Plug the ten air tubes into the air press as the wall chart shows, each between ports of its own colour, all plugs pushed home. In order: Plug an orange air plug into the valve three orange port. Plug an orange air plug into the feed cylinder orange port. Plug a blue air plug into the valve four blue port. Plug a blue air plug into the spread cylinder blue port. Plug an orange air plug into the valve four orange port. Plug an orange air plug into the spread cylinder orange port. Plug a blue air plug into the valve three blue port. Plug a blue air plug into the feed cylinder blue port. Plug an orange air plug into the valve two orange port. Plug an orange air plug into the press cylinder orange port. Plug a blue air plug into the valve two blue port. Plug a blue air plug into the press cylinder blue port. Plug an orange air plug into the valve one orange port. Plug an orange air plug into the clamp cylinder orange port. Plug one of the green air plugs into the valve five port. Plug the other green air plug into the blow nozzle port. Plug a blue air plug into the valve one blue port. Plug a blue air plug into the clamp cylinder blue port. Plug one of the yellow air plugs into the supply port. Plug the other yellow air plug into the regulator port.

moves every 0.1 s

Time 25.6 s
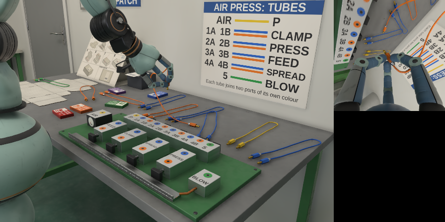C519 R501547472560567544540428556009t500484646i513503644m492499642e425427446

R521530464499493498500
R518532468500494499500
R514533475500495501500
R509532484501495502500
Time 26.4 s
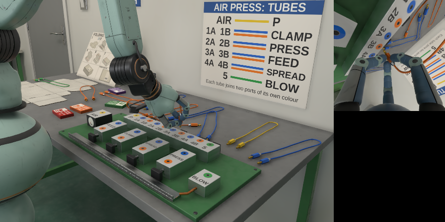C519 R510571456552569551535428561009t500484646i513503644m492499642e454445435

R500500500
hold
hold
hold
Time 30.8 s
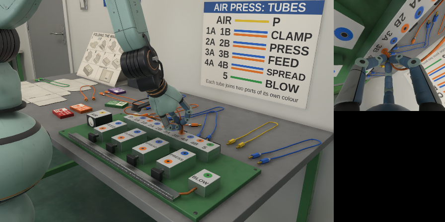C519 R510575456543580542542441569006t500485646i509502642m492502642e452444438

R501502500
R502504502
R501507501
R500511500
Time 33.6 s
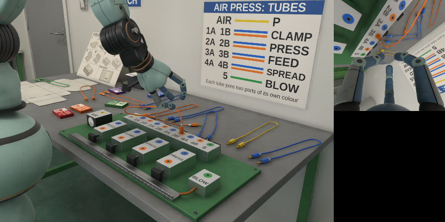C519 R506554456553574541535437569027t500479647i519511647m481511647e435431440

R511492537497488496500
R508496529493486497500
R505498521491486496500
R504499516490487496500
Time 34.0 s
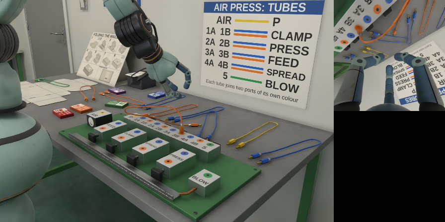C519 R510552470549575544517442580027t500479647i519511647m481511647e434431445

R504500514489487496500
R504500513488487496500
R504500513488488496500
R503500513488488496500
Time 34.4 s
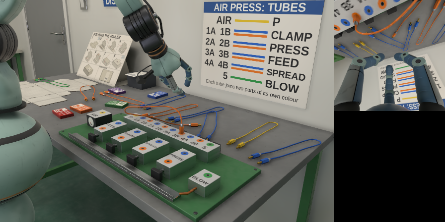C519 R511552476545580540497457590027t500479647i519511647m481511647e433431448

R503501512488488496500
R503501512488488495500
R503502512487488495500
R503502511487488495500
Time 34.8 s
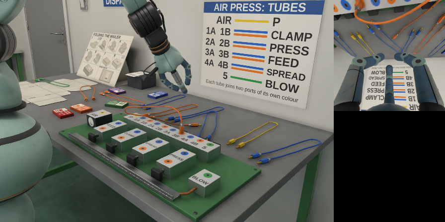C519 R513553481544584532477476594027t500479647i519511647m481511647e432432452

R503503511488488495500
R502503511488488495500
R502504511488488495500
R502505511488489494500
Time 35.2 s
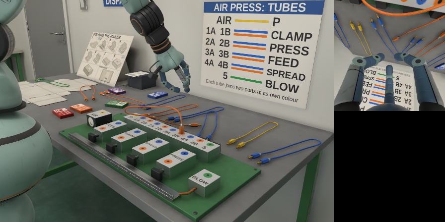C519 R514554486546586524459496591027t500479647i519511647m481511647e433433456

R502506510488489494500
R502506510488488494500
R502506510488488494500
R502507509488489494500
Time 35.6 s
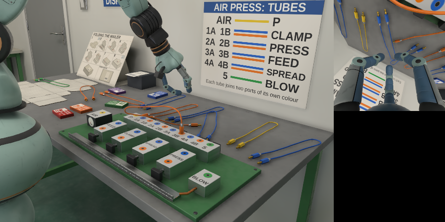C519 R515557490550585517444517581027t500479647i519511647m481511647e434435461

R502507509487489494500
R502508508487489494500
R501509507488489494500
R501510507489488494500
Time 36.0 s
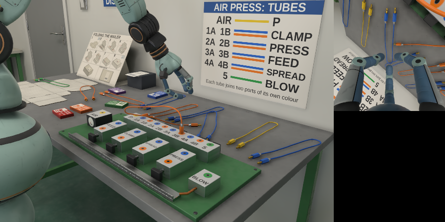C519 R516560493555583509434537565027t500479647i519511647m481511647e436438466

R501511507488488494500
R501511506488489494500
R501512505488488494500
R501513504489488494500
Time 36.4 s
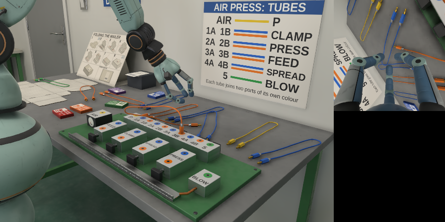C519 R517565496561579505428553544027t500479647i519511647m481511647e438442471

R500514503489488493500
R500515503489488493500
R500516502489488494500
R500516502489488494500
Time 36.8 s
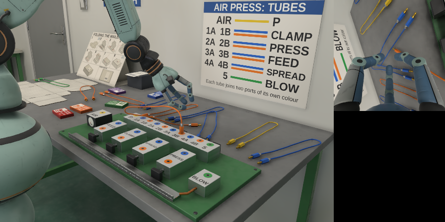C519 R517572497568574504427566520027t500479647i519511647m481511647e442448475

R500518501489487493500
R500521500490488494500
R500523500493492497500
R500523500496496500500
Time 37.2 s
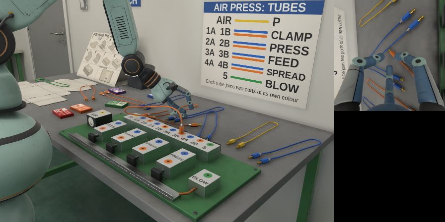C519 R517581497572569505431573498027t500479647i519511647m481511647e447456480

R499514500498499501500
R499505500
R500500500500500500500
hold
R501501500
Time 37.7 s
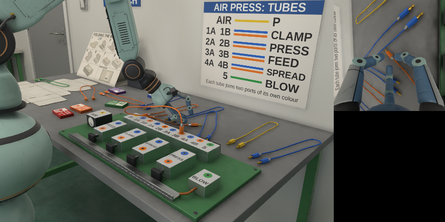C519 R517584497572569505431572496027t500479647i519511647m481511647e449458481

R508504503500502500500
R514508506500503499500
R514511505500503499500
R510512503500503499500
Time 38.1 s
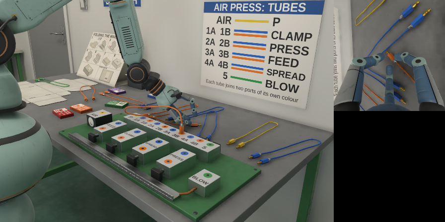C519 R522587499572569502431573498027t500479647i519511647m481511647e451463483

R505512502
R503510501
R502508500
R501507500
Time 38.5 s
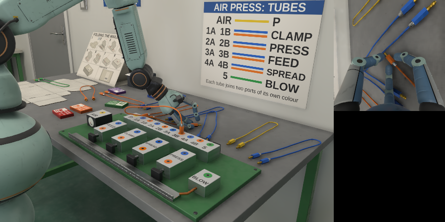C519 R523591500573568501432573499025t500479647i518509646m482508646e453467484

R501506500
Ri500504501m500504501
Ri500505502m499506502
Ri500506501
Rt500504500i491499501m509499501
Ri485497494m513496495
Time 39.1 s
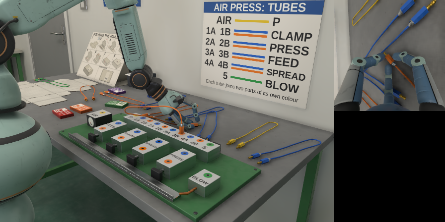C519 R523592500573568501432573499023t500479647i518507646m483506646e453467484

hold
Ri492500496m506500497
Ri495503499m504503500
Ri496504500m504504501
Rm503504501
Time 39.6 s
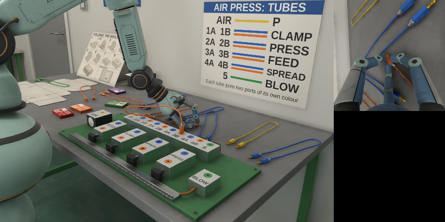C519 R524592500573568501432573499013t500483647i512504644m488504645e453468484

hold
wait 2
R500496500
R500489500
R500482499i494500498m505500499
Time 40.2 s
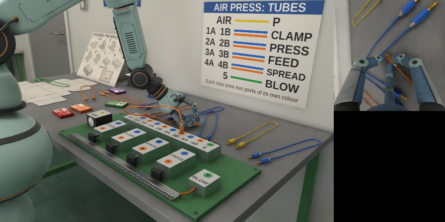C519 R524590500573568501432573499013t500483647i510507645m488507646e452466484

R500479500i493498497m506498498
R500486500i491498496m507498498
R500495500i490497495m508498497
Ri489497494m509499497
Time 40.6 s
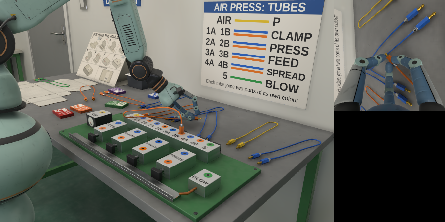C519 R524584500573568501432573499012t500483647i510507645m489506646e450461482

Ri488497494m510499497
hold
hold
Ri491493496m508496496
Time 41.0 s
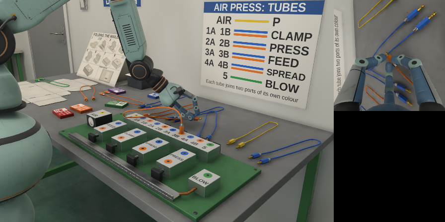C519 R524584500573568501432573499012t500483647i510507645m489505646e450461482

Ri487491491m515492491
Rm515493491
Ri487495491m514497492
Ri486498492m514501493
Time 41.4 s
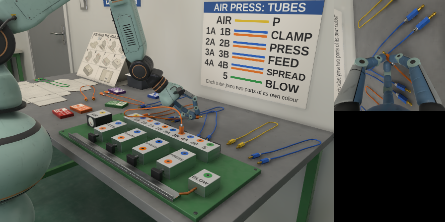C519 R524584500573568501432573499009t500483647i510502644m490499645e450461482

Rm514501494
hold
hold
hold
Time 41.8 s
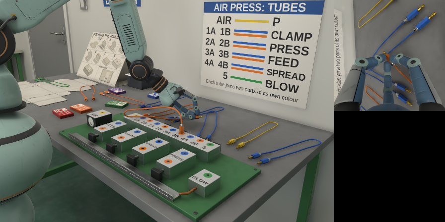C519 R524584500573568501432573499009t500483647i510502644m490500645e450461482

R500490500502502499500
R500481500505505497500
R500480500508509497500
R500482500510512497500
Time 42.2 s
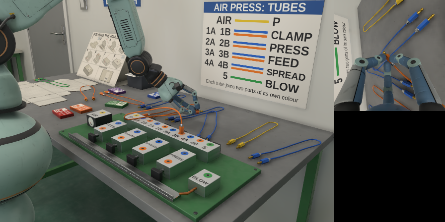C519 R524578499575566500434575510009t500483647i510502644m490500645e447457481

R500483501511513497500
R500484501512514497500
R500485500512514497500
R500485500512514496500
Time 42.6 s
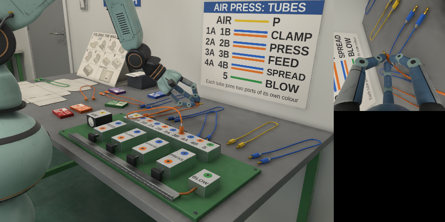C519 R524571500578563496442573536009t500483647i510502644m490500645e444453481

R499485500512514496500
R498486500512513497500
R497486499512513497500
R495487498512514497500
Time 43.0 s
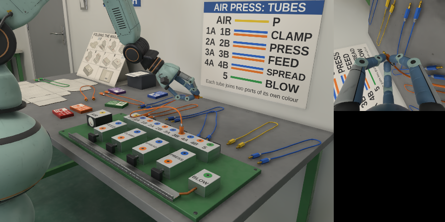C519 R523564499580560492456567560009t500483647i510502644m490500645e440450480

R493489498512514497500
R491490497512514497500
R490492496512514498500
R489493496511514498500
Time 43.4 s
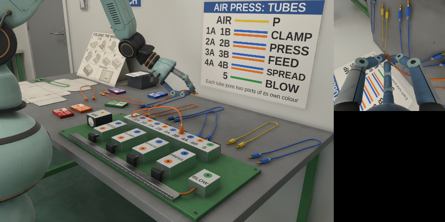C519 R519560498579559486473555579009t500483647i510502644m490500645e437447480

R489493496511514497500
R489494496511514497500
R488496495512514498500
R488496495511514498500
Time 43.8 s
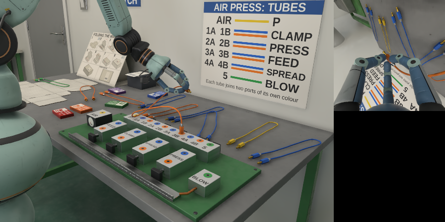C519 R514557495578559480494540592009t500483647i510502644m490500645e433444480

R488496496511515497500
R488497496511515497500
R488498496511515497500
R488498496511515497500
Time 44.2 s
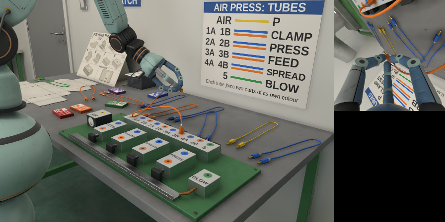C519 R508556493575560473517523596009t500483647i510502644m490500645e431443481

R489498495510514497500
R489498495510514496500
R488499496510515496500
R488499496510515497500
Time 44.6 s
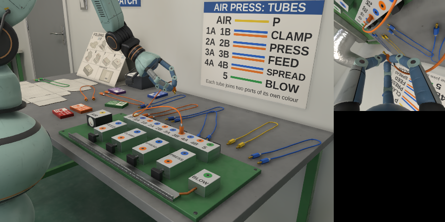C519 R503555491572560466539506592009t500483647i510502644m490500645e428442481

R489499495510515496500
R489499495510515496500
R489499496509515496500
R489499496509515496500
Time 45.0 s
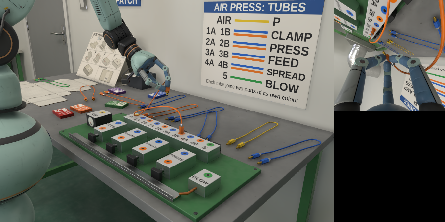C519 R498554489567562459558489581009t500483647i510502644m490500645e427441481

R489499496509516495500
R489499496509516495500
R489500496509515496500
R489500495508515495500
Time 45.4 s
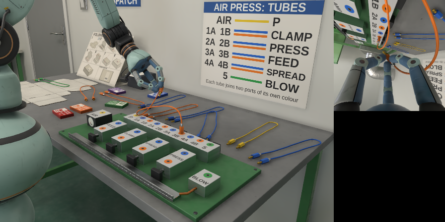C519 R492554487561564453574474562009t500483647i510502644m490500645e425440482

R489500495508516495500
R489500496508516495500
R490500496508516495500
R490500496507517495500
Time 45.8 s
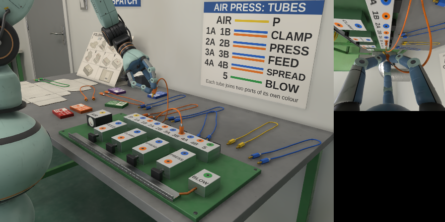C519 R487554485555565447584461539009t500483647i510502644m490500645e424440482

R489500496507516495500
R489500496507516495500
R489499495507517495500
R490500495506517494500
